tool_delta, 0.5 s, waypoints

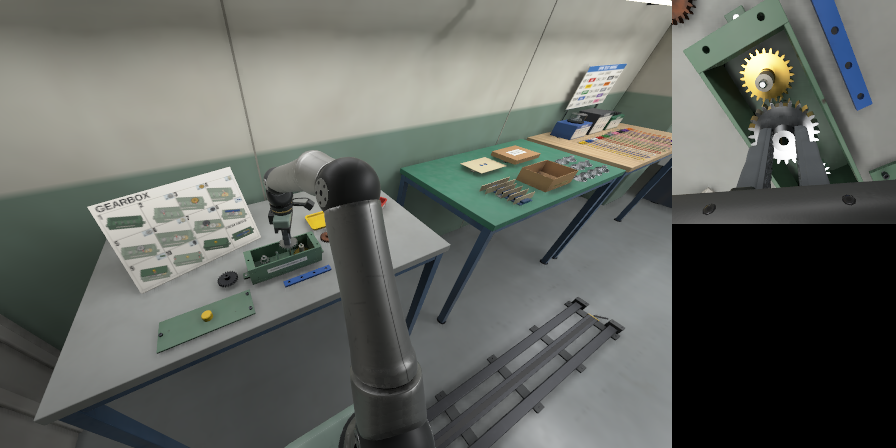R -167 541 600, 0 100 0, 6 0 -100, 18. Base. Camera 651, 0 62 78, 100 0 0

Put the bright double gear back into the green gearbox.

R500500513500500500482
